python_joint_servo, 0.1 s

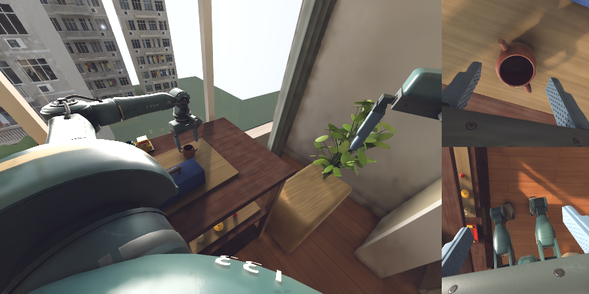R joints 123 19 -94 89 -59 97 -109, 414 -39 333, 0 0 -100, 0 -100 0, 110. L joints 53 87 -59 91 -92 84 89, 382 537 83, 1 0 -100, -100 8 -1, 80. Torso joints 355. Base. Head 43 39. Camera 92 58 494, 57 53 -63, 68 -73 0
right.servo_j([2.148, 0.338, -1.640, 1.558, -1.026, 1.700, -1.905])
right.gripper.move(0.110)
left.servo_j([0.930, 1.523, -1.024, 1.597, -1.603, 1.473, 1.555])
left.gripper.move(0.080)
torso.move(0.355)
base.move(0.000, 0.000, 0.000)
head.move(0.750, 0.680)

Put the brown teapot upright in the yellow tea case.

right.servo_j([2.148, 0.338, -1.640, 1.559, -1.026, 1.700, -1.904])
left.servo_j([0.894, 1.511, -1.047, 1.581, -1.611, 1.415, 1.537])
